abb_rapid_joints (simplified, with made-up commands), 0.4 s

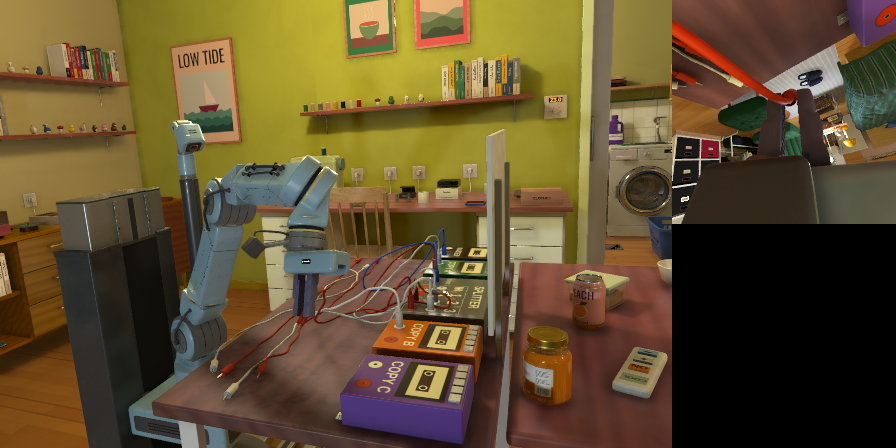R joints 19 25 -16 64 -39 95 -132, 524 -326 127, 2 -37 -93, 94 -30 14, 11. Torso joints 174. Base. Camera 853 -972 392, -37 91 -19, 93 36 -7
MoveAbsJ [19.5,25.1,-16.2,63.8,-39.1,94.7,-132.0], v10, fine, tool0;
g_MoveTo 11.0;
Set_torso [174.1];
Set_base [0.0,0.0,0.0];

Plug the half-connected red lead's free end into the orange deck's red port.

MoveAbsJ [23.1,30.4,-13.9,47.6,-33.2,115.6,-135.8], v200, fine, tool0;
g_MoveTo 0.2;
